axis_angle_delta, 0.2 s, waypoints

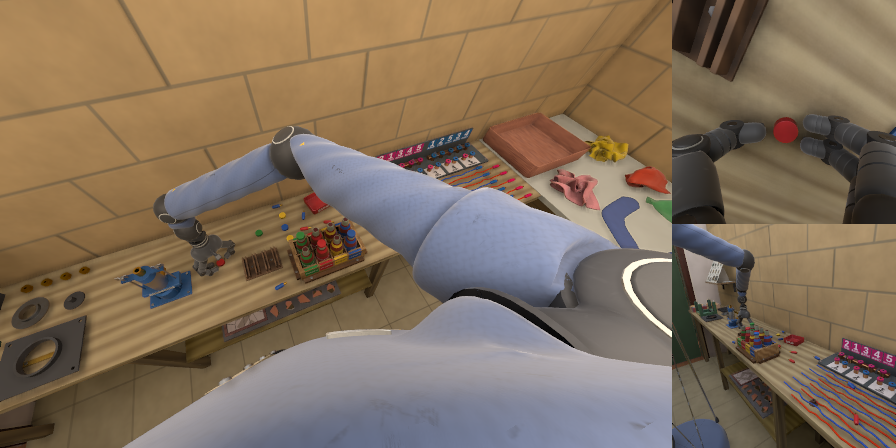R 636 338 826, 0 0 -100, -57 82 0, 42, tips 0 -33 159, 15 31 160, -15 31 160. Base. Head -15 57. Camera 126 -18 1743, 52 -14 -84, -26 -97 0

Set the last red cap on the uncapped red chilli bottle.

position: 0.0 0.0 -0.3; rotation: 0.84 0.55 -0.02 1.0; gripper: 4.0; thumb: 0.0 0.3 0.0; index: 0.0 -0.3 0.0; middle: 0.0 -0.3 0.0
base: 0.0 0.0 0.0
